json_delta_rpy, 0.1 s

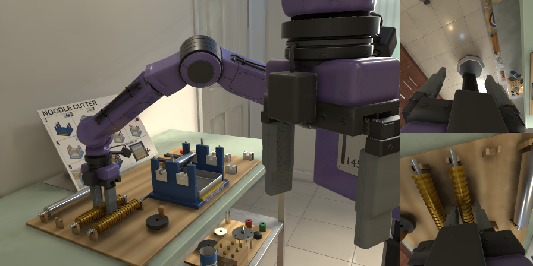R 534 -513 36, 0 0 -100, 53 -85 0, 40. L 461 158 317, 0 0 -100, 0 -100 0, 94. Base. Camera 673 349 456, -44 -86 -26, -89 46 -4

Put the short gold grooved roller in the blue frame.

{"right": {"grip": 0.00}}
